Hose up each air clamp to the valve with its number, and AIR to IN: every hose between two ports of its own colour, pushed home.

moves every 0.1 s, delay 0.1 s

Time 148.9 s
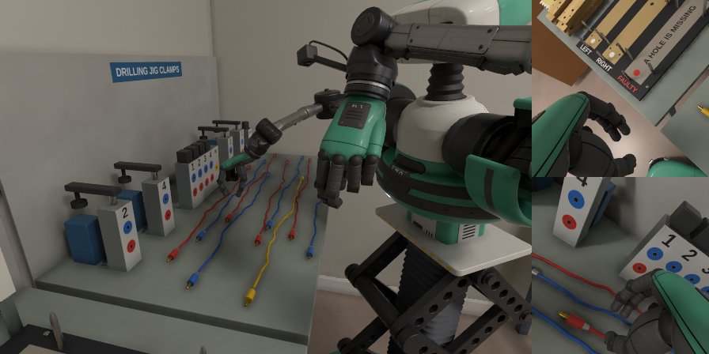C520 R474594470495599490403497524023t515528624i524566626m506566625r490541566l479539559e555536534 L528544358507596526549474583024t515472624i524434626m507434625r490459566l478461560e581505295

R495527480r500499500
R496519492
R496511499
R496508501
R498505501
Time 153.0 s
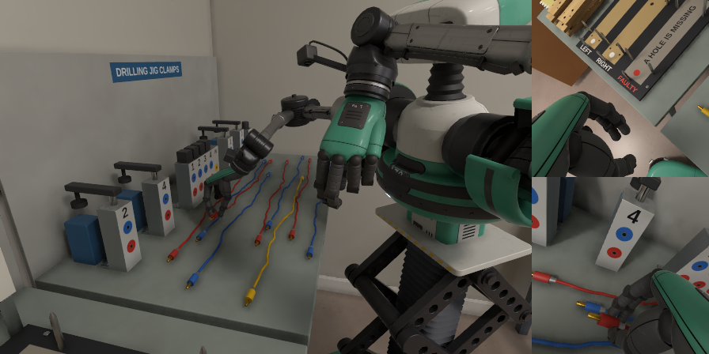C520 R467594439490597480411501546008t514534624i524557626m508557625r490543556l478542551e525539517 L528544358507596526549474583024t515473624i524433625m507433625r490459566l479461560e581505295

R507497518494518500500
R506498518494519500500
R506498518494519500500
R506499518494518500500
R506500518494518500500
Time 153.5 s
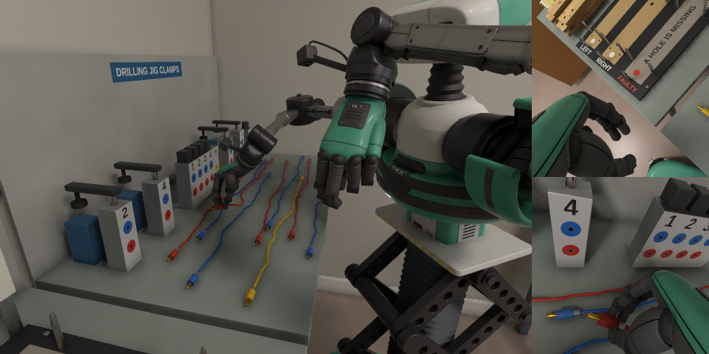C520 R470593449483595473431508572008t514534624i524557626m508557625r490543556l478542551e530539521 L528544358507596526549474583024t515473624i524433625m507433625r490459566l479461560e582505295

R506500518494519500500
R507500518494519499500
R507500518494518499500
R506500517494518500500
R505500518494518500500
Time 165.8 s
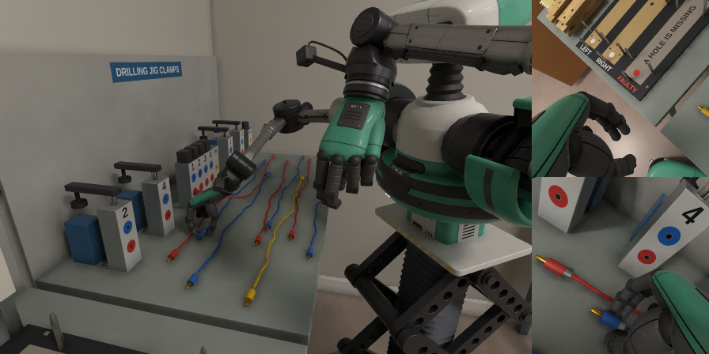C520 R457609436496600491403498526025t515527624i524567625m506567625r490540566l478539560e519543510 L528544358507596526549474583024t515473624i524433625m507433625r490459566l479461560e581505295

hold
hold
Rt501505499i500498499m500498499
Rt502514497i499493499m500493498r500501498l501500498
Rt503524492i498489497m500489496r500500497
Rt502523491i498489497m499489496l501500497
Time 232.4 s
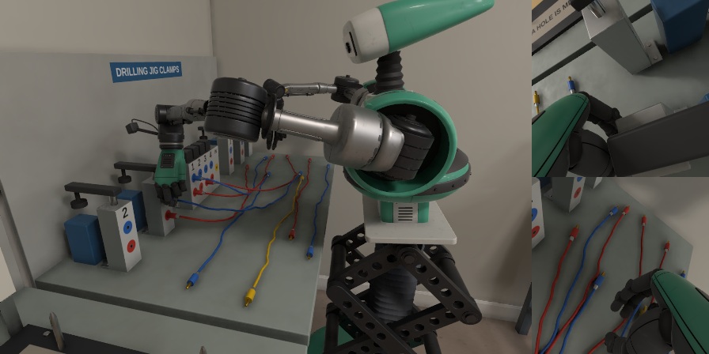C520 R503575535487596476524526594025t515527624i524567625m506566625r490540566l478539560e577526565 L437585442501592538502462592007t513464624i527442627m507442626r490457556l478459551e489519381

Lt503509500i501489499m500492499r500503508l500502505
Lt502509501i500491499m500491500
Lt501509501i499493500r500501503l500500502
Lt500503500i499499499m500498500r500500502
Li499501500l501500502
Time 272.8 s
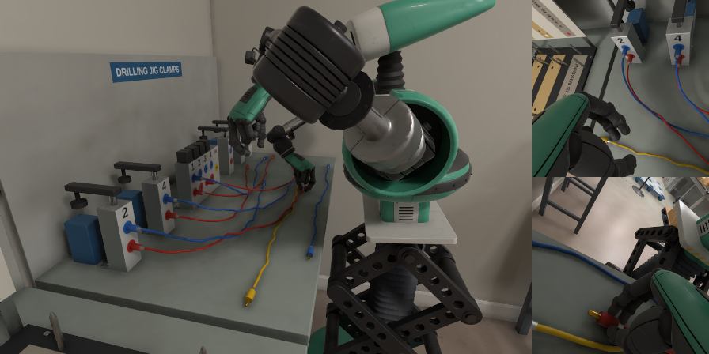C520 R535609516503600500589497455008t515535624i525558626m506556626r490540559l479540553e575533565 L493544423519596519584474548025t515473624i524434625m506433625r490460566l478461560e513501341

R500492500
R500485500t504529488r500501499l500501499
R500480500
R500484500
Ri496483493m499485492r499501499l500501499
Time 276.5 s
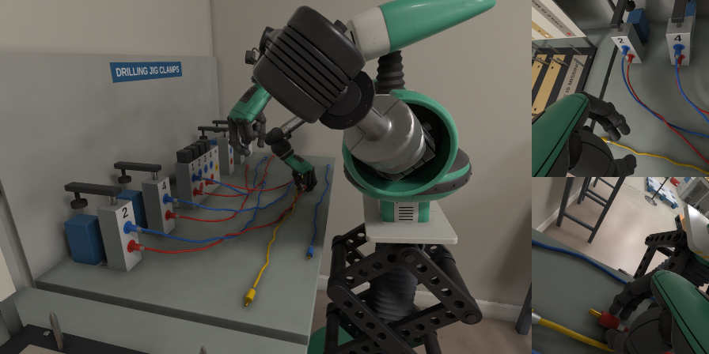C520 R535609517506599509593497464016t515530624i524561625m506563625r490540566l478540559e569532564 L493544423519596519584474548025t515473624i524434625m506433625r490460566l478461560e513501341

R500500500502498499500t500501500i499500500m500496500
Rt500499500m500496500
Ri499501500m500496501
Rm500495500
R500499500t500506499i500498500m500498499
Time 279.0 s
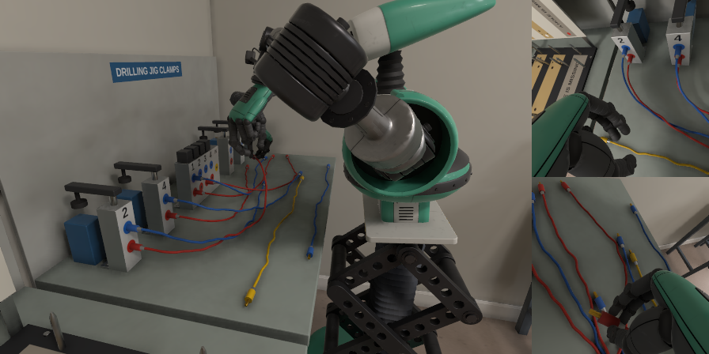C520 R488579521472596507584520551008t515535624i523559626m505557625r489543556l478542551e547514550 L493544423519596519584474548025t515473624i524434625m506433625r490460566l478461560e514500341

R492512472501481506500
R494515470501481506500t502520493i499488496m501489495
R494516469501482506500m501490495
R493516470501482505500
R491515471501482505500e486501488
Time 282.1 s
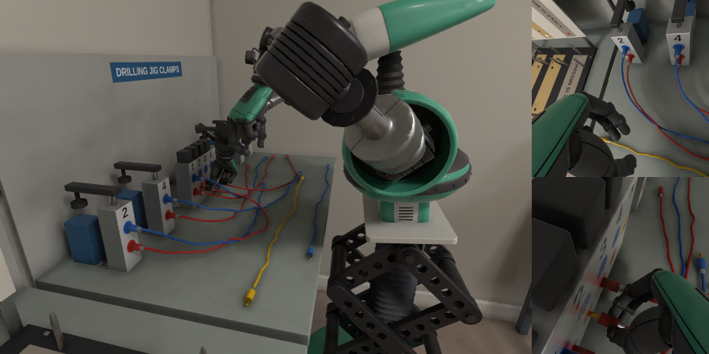C520 R454599493456588483525530592007t515535624i523558625m506557626r489543556l478542551e526523531 L493544423519596519584474548025t515473624i524434625m506433625r490460566l478461560e514500341

hold
hold
R495496502498498492500
R490494503497497486500
R491495502498498489500
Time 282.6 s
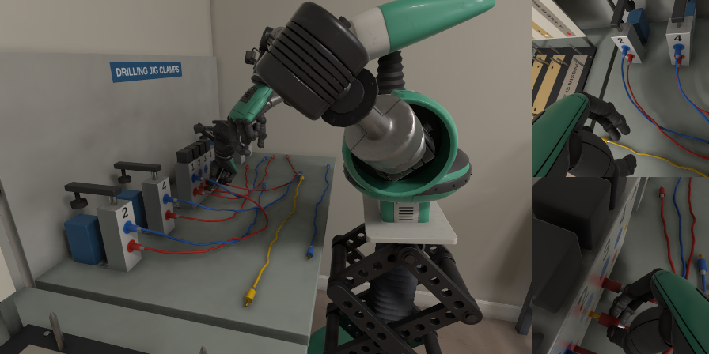C520 R453599493460590482525529592007t515535624i523558625m507557626r489543556l478542551e526523531 L493544423519596519584474548025t515473624i524434625m506433625r490460566l478461560e514500341

hold
hold
hold
R497499500500501500500
R495499500500502500500
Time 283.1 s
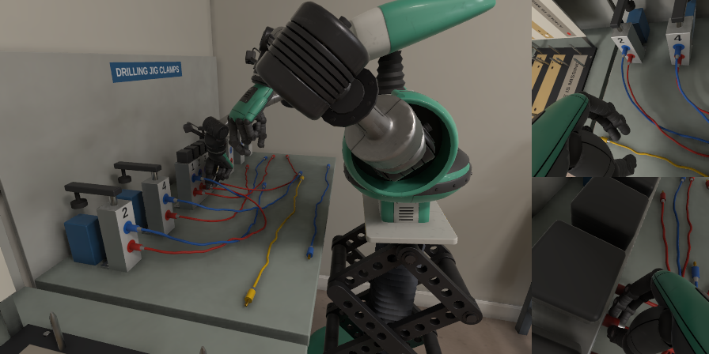C520 R452598493470593481527528592007t515535624i523558625m506557626r489543556l478542551e524523528 L493544423519596519584474548025t515473624i524434625m506433625r490460566l478461560e514500341

R494499501500499501500
R494499502500496502500
R496499502
R499500500500500500500
R499501500500502500500
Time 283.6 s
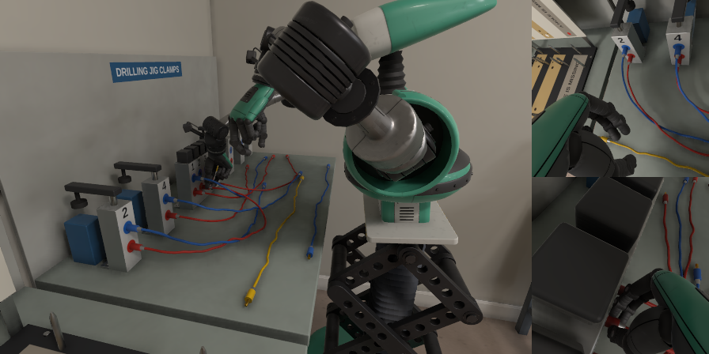C520 R452597494470593480525528593007t515535624i523558625m506557626r489543556l478542551e524523528 L494544423519596519584474548025t515473624i524434625m506433625r490460566l478461560e514500341

R499500500500501500500
R499500500
hold
Ri498485494
Rt502520492i499490496m499490495r500499502l500500501
Rt501505498i499500499m500501498r500499503l500499503
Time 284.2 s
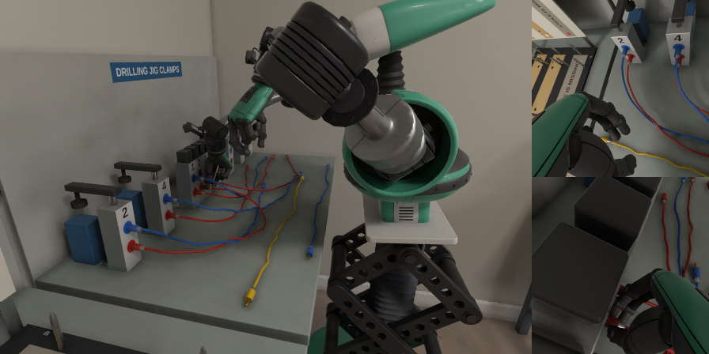C520 R452598493470593480526528592007t515535624i524558625m506557626r489543556l478542551e524523528 L493544423519596519584474548025t515473624i524434625m506433625r490460566l478461560e514500341

Rt500494500i500507500m500508499r501498508l501497506
Rt500493500i500507500m500508499r500499505l501498507
Rt500492500i500506500m500508500
Rt500496500i500503500m500504500r500500502l500500502
Rt500499500i500501500m500503501r500500502l500500501
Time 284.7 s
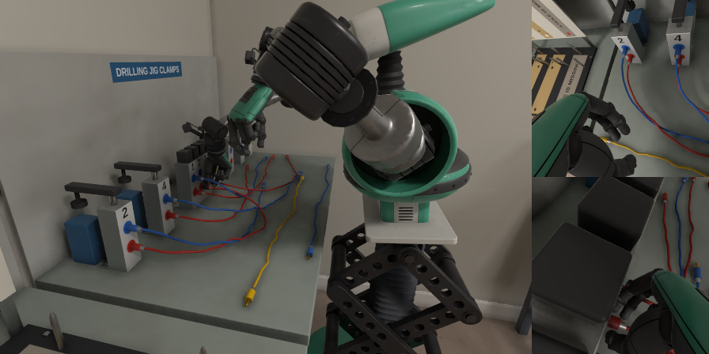C520 R451598493470593480526528592022t515528624i524566625m506564624r490541563l478539559e524523528 L493544423519596519584474548025t515473624i524434625m506433625r490460566l478461560e514500341

R501500501500500499500i500499500r500500502
R501502500498500493500r500500502
R501504499496500487500
R500504498496500490500
Rm500501501
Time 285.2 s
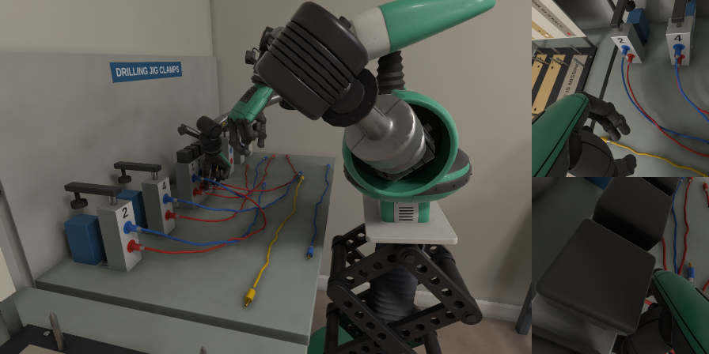C520 R452599493481595478529528592023t515528624i524565625m506566625r490540566l478539559e522525526 L493544423519596519584474548025t515473624i524434625m506433625r490460566l478461560e514500341

hold
R501500500
Rt500502500i500498500m500497500
Rt500504500i500496500m500494499
Ri500495500m500494499
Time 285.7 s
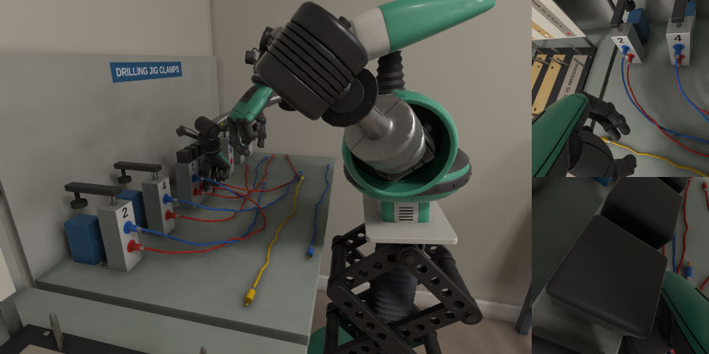C520 R452599493482596477530528591021t515529624i524564625m506565626r490540566l478539559e522526525 L493544423519596519584474548025t515473624i524434625m506433625r490460566l478461560e514500341

R500499500500501500500t500504500i500495500m500494499
R501499500t500503500i500495500m500495500
Rt500503500i499500500m500496500
Rt500499500m500495500
Rt501510497i499494498m500497498r500500499l501500499
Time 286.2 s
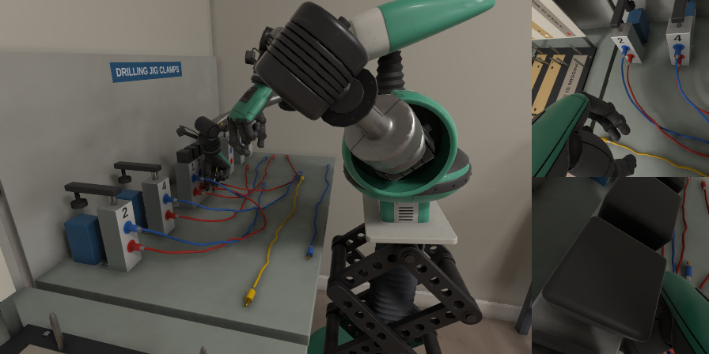C520 R452599493482596477531528591012t515532625i524560626m506558626r490540566l478539559e522526525 L493544423519596519584474548025t515473624i524434625m506433625r490460566l478461560e514500341

Rt502520493i499488496m499492495r500500497l501500497
Rt503529488i498484494m499488493
Rr500500497
R499499500t504531486i496483493m499486493r500500497l501501498
R495497500500502500500t505535483i496481492m498484492l501501498
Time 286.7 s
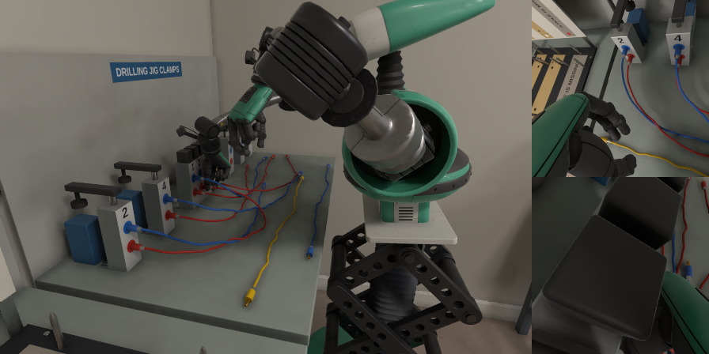C520 R452599493482596477531528591008t515534624i524558625m507556624r490540562l479539556e522526525 L493544423519596519584474548025t515473624i524434625m506433625r490460566l478461560e514500341

R491495499499504500500t505536482i496480492m498484491r500500497l501501498
R488495500499506500500m500483491l500500498
R485495500500507501500i497478491r500501497l500500498
R483495501500504502500
R484495502500500503500t509534483i495476490m502480489r500501498l500501498
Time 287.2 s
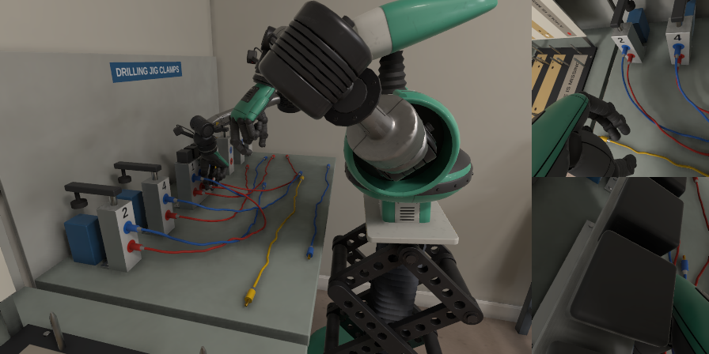C520 R450598492481596478539528588006t509538622i528560626m502558626r490541559l479540553e520527522 L494544423519596519584474548025t515473624i524434625m506433625r490460566l478461560e514500341

R486494503500493505500i489478491r500501498
R487494505501487507500
R487495507502485508500
R488495508502486507500t512533483i494473489m502477488r499501499l500501499
R487494508501493504500
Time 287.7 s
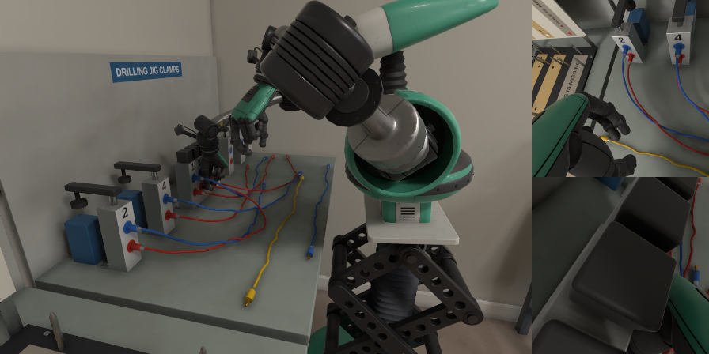C520 R449598492480595476523529593007t507539622i524563627m502559627r490542556l479541551e521526524 L494544422519596519584474548025t515473624i524434625m506433625r490460566l478461560e514500341

R487493506500501502500
R492494504500505500500
R499495501500505499500
R502496500500505498500
R503496499500504498500
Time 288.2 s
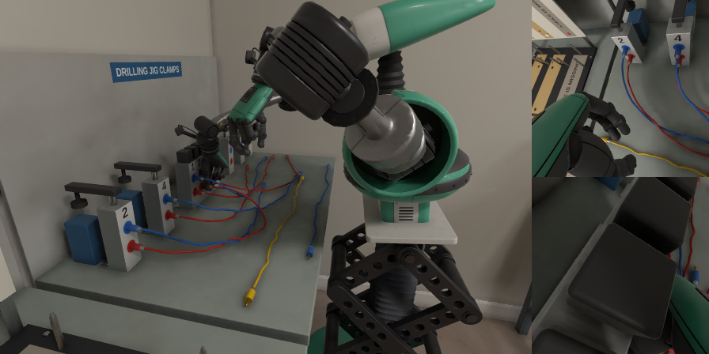C520 R450599493480595476527529592007t508538623i526560627m508559628r490542556l478542551e522526525 L493544423519596519584474548025t515473624i524434625m506433625r490460566l478461560e514500341

R503496500500502499500
hold
R502496500
hold
Rt508528488i494482493m497482490
Rt503510497i498494498m499494497
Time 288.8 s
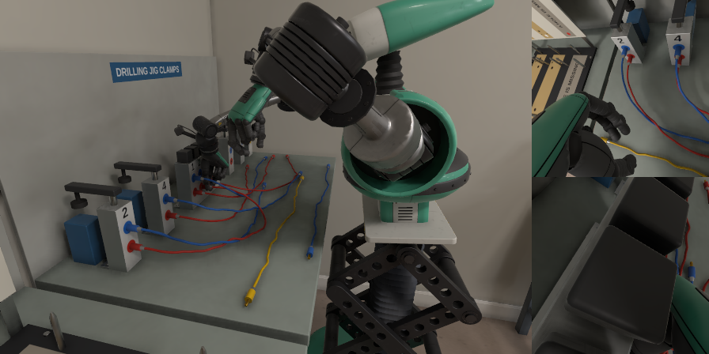C520 R450599493481595477530528591007t508537623i526560627m509559628r490542556l478542551e521526525 L493545423519596519584474548025t515473624i524434625m506433625r490460566l478461560e514500341

Rt500499500i501500500m499500500
Ri501501500m499501500
Rt499498499i500501499m499501499
Rt500498500i500502500m500501499
Rt501495500i499505499m499504498r500499502l500499501
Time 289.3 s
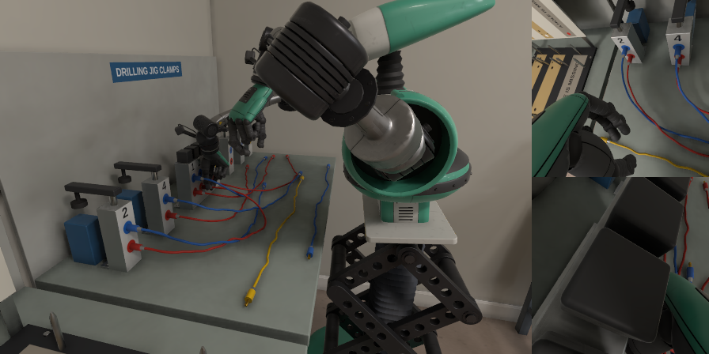C520 R451598493481595477530528591013t508534623i526562627m509563629r490542556l478542551e522526525 L493544423519596519584474548025t515473624i524434625m506433625r490460566l478461560e514500341

Rt504491501i498507499m499508497r500497503
Rt505494501i498504499m498506497r500498506l501498505
Ri498501500m498501499l501499503
Rt503500501i499499500l501499506
Rt502500500m499499500r500500502
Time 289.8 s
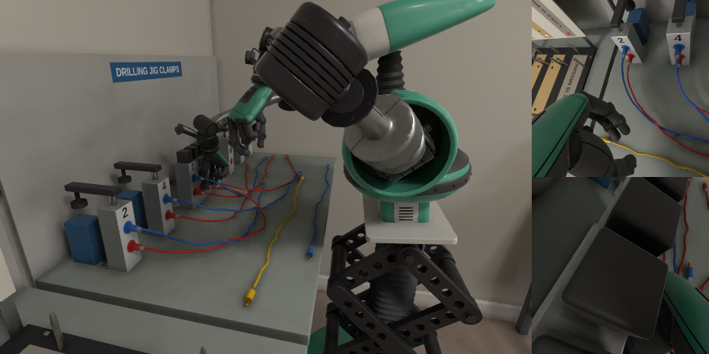C520 R451598493481595477530528591026t513527624i524568626m506568625r490540562l478540555e522526525 L493544423519596519584474548025t515473624i524434625m506433625r490460566l478461560e514500341

R501499500m500499500r500500502l500499504
R502493499i500499500r500500502l500500502
R505486498r500500502
R513480496r500500502
R522479494
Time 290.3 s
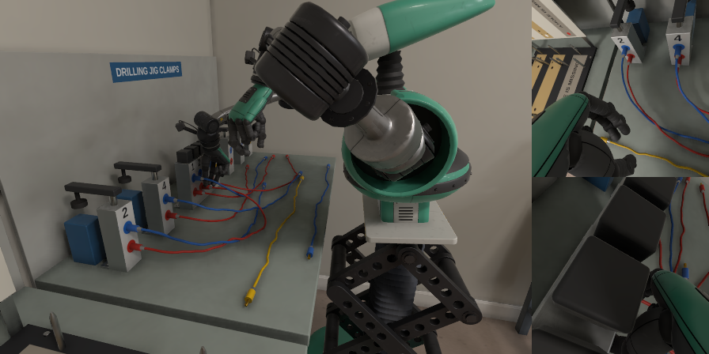C520 R452594492481595477530528591025t515527624i524567626m506567625r490540565l478539559e522524526 L493544423519596519584474548025t515473624i524434625m506433625r490460566l478461560e514500341

R531483492e513484515
R538489490e513487515
R541492489e514489516
R538494489e512492514
R525497493
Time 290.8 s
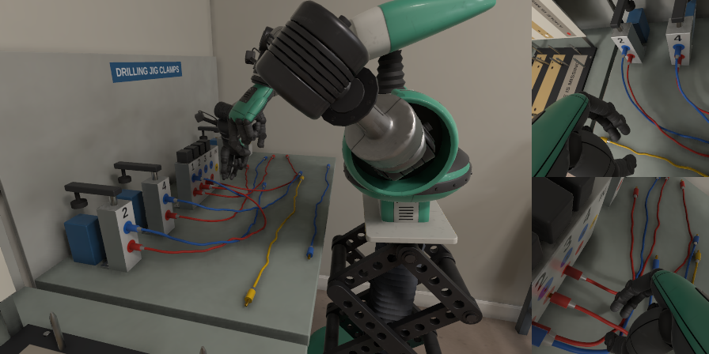C520 R470587488480595477530528591025t515527624i524566626m506567625r490540566l478539559e529517533 L493545423519596519584474548025t515473624i524434625m506433625r490460566l478461560e514500341

hold
hold
hold
R479504507500500499500
R458508513
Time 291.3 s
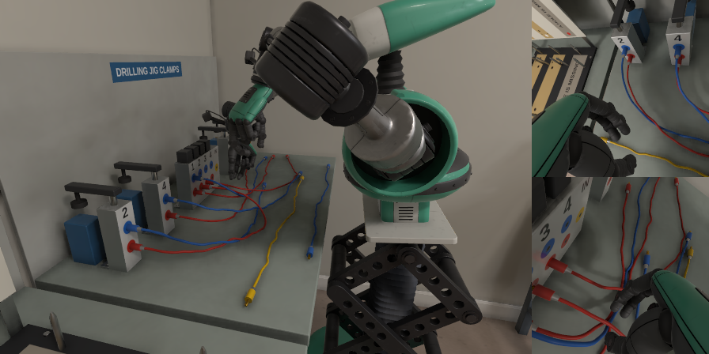C520 R474587487481595477530528591025t515527624i524566626m506567625r490540566l478539559e531516536 L493544423519596519584474548025t515473624i524434625m506433625r490460566l478461560e514500341

R450516515
R454521514
R470521509
R486517504
R495513501
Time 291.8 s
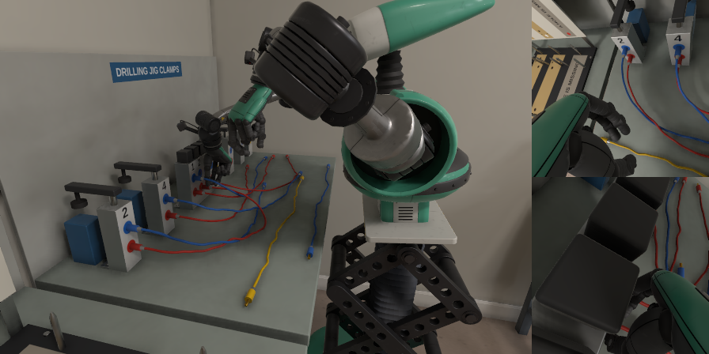C520 R453596493483596477530528591025t515527624i524566626m506567625r490540566l478539559e523523526 L493545423519596519584474548025t515473624i524434625m506433625r490460566l478461560e514500341

R497509501
R498505501
hold
R499501500500500500500
hold
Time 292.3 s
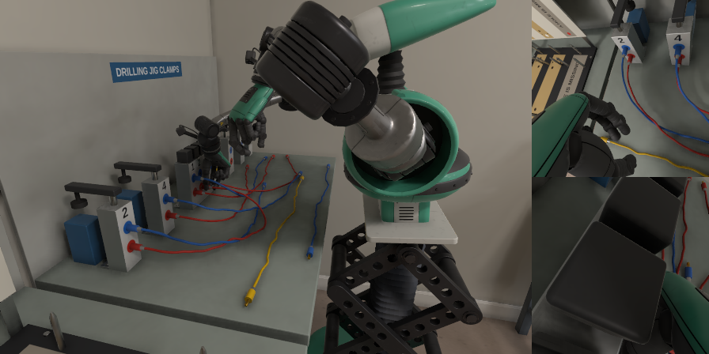C520 R452598493482596477530528591024t515527624i524566626m506567625r490540566l478539559e522526525 L493544423519596519584474548025t515473624i524434625m506433625r490460566l478461560e514500341

hold
Rt500502501i500496500m500497500
R500501500t500504500i500494500m500495500
Rt500505500i500493500m500495500
Rt500506500i500493500m500495500
Ri500493500m500495500
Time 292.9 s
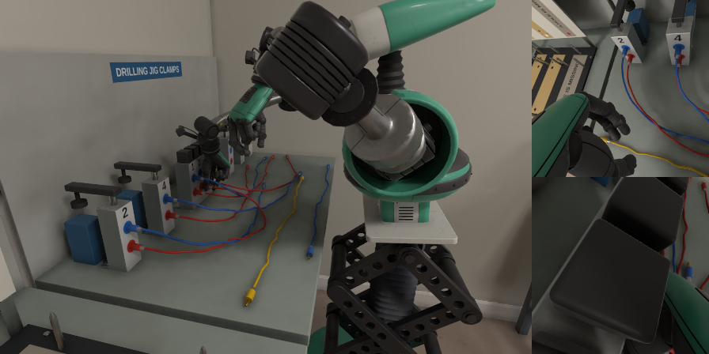C520 R452599493482596477530528591016t515530624i524561626m506562625r490540566l478539559e522526525 L493544423519596519584474548025t515473624i524434625m506433625r490460566l478461560e514500341

Rt500499500i500498499m500495500
Rm500495500
Rm500495500
Rm500494500
Rt501507498i499497499m500497498
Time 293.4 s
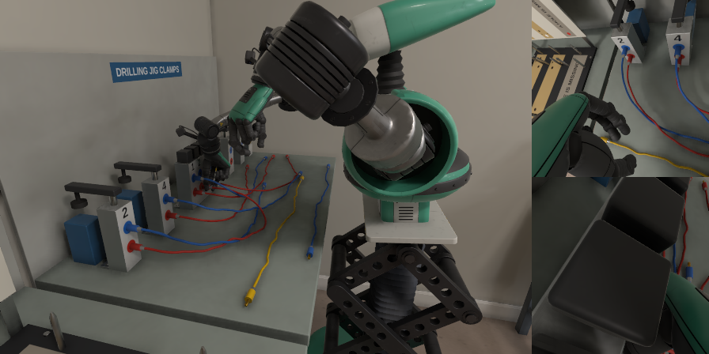C520 R452599493482596477530528591012t515530625i524559626m506555626r490540566l478539559e522526525 L493544423519596519584474548025t515473624i524434625m506433625r490460566l478461560e514500341

Rt502518495i498492498m500494496r500501498l501500498
Rt503528490i497487495m499490493r500500497
Rt503529489i497486495m499488493l501500497
Rt503529488i497485494m499487493r500500497
Rr500500497l500500498
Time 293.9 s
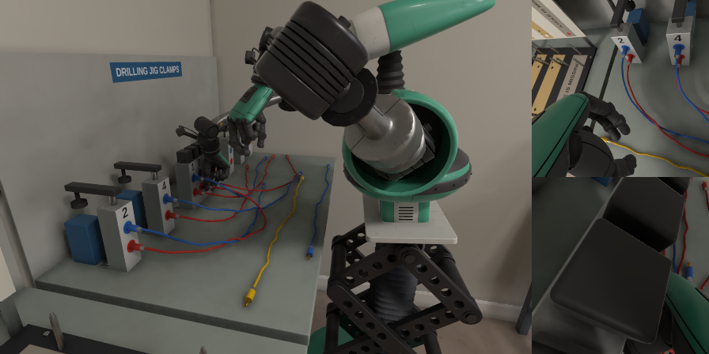C520 R452599493482596477530528591008t515533624i523558625m506554625r490540563l479540557e522526525 L493544423519596519584474548025t515473624i524434625m506433625r490460566l478461560e514500341

Rl500500498
Rr500500497l500500498
hold
Rt504529488i498484494m498486493r500501497l500501498
hold
